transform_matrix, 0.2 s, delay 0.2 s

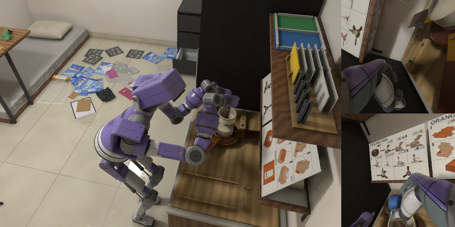R 514 228 1164, -4 76 -65, 100 4 -2, 21, tips 15 21 124, 15 71 125, 7 44 63, -10 42 56. L 502 501 921, 17 55 -82, -99 10 -13, 11, tips 18 -28 106, 17 -65 107, 7 -44 74, -10 -40 66. Base. Camera 454 -946 2181, -17 69 -71, 97 23 -1
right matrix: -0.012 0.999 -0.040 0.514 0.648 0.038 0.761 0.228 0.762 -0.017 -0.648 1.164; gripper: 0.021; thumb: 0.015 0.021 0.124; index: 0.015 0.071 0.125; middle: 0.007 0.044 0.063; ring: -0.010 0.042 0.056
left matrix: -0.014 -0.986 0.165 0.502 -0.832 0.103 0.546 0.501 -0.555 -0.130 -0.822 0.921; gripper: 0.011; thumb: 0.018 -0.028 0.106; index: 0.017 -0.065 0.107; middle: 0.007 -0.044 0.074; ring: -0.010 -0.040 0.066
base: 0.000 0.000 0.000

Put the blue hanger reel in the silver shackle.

right matrix: 0.008 1.000 0.007 0.516 0.646 -0.011 0.763 0.253 0.763 -0.002 -0.646 1.162; gripper: 0.007; thumb: 0.016 0.032 0.122; index: 0.016 0.060 0.123; ring: -0.010 0.042 0.057
left matrix: -0.014 -0.986 0.166 0.502 -0.832 0.104 0.546 0.501 -0.555 -0.130 -0.822 0.921; gripper: 0.012; ring: -0.010 -0.040 0.065
